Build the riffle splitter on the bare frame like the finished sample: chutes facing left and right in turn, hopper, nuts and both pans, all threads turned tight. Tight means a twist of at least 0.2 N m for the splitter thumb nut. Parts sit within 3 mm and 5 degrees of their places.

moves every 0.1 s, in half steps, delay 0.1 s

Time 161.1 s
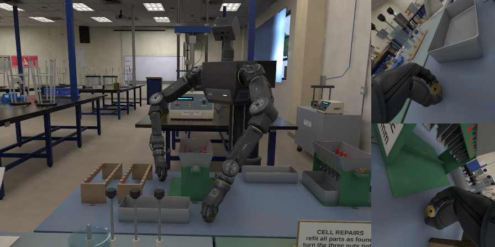C509 R467634618482598491545500411019t513524604i520557605m505554605r492534554l482533549e459542698 L522634512500600500574500567020t513479604i520446605m505445605r492466555l482467550e582537559

R503452504500496500500t501510497m500496498r500500498l501501498 L500456504t501487497i499506498m500507498
R505418512498480499500t502511497i499493498r500500498 L496422516500504500500r500500498l501499498
R510388524497458501500t502512497i498492498m499495498r500500498l500500498 L493392530499510497500i499507498r499500498l500500498
R515370535496436500500t502513497i498491498m499494498r500500498l500500498 L488374543500516496500t501486496m499508497r499500498l500500498e557418470
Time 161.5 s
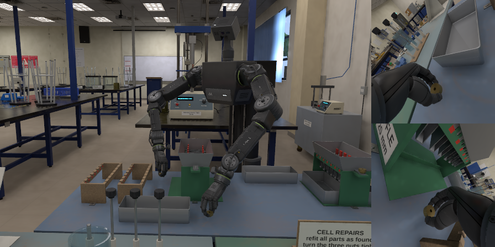C509 R468625618483598489550499414019t512524604i521556605m506554605r492534551l483534547e456538700 L522626512501600500575500566019t513478604i520446605m505446605r492466552l483467547e586533557

R523360542496420500500t503516496i498490498m500493498r500500498 L483366552498518495500t501483495i499508498m499509497r500500498l500500498e548418474
R533350545492404498500t503517495i499490497r500500498l500500498 L481364565500520496500t501482495r500499498e543422480
R540344549492394498500r500501498 L479360573500522496500r500499498l500499498
R552344551491388500500l500501499 L476360582502520496500m500509496r500499498
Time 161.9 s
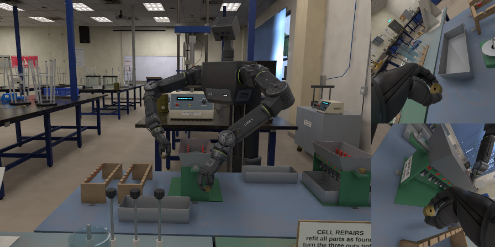C509 R471602625489597480584498445018t513524604i520556606m506553605r492534549l482534544e449524707 L519603521503600498581498558019t513477604i520446605m505446606r492466549l482467545e596519552

R569350553492386502500i498490497l500501499e486442501 L473366592503520499500
R592374552495384504500e487446477 L468386606504518502500
R615402553497384505500r499501499l500501499e492456448 L464412613504516505500
R635448548503386506500e501482414 L469458599503512506500
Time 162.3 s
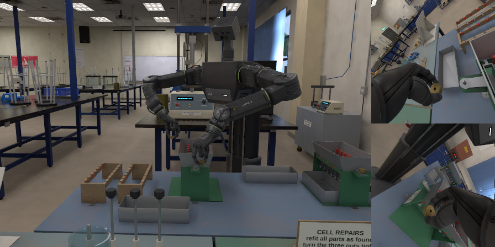C509 R484578633503596472600499509018t513524604i520556605m506553605r492535548l482535543e447515710 L514582536503600499587498549019t513477604i520446605m505446605r492465548l482466543e603510551

R645490542508390507500e511484374 L475502575
R629528531512408507500e521496364 L485534544501504503500
R601548520512430504500e528502376 L493548521
R561558513508458502500e528508410 L500540509502502501500
